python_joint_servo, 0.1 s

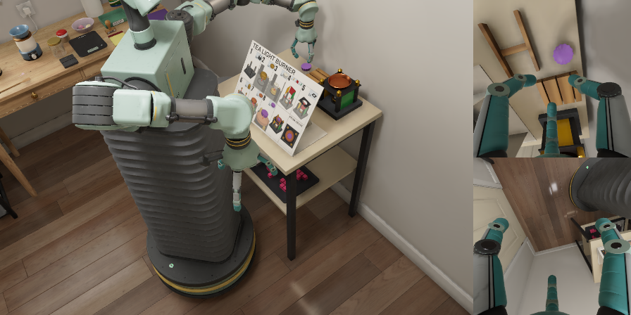R joints -17 137 15 116 -72 77 99, 389 -345 392, 0 0 -100, 0 100 0, 142, tips 0 -82 147, 71 41 147, -71 41 147. L joints 78 70 -98 66 -109 84 32, 447 603 110, -1 -1 -100, 48 88 -1, 59, tips 0 38 147, 32 -19 147, -32 -19 147. Torso joints 450. Base. Camera 599 -975 1235, -22 63 -75, 97 22 -10
right.servo_j([-0.301, 2.394, 0.256, 2.020, -1.262, 1.348, 1.723])
right.gripper.move(0.142)
right.move_thumb(0.000, -0.082, 0.147)
right.move_index(0.071, 0.041, 0.147)
right.move_middle(-0.071, 0.041, 0.147)
left.servo_j([1.361, 1.230, -1.718, 1.150, -1.905, 1.460, 0.560])
left.gripper.move(0.059)
left.move_thumb(0.000, 0.038, 0.147)
left.move_index(0.032, -0.019, 0.147)
left.move_middle(-0.032, -0.019, 0.147)
torso.move(0.450)
base.move(0.000, 0.000, 0.000)

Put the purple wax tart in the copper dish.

right.servo_j([-0.300, 2.393, 0.256, 2.020, -1.263, 1.349, 1.723])
left.servo_j([1.254, 1.149, -1.674, 0.851, -1.803, 1.409, 0.704])
left.gripper.move(0.060)
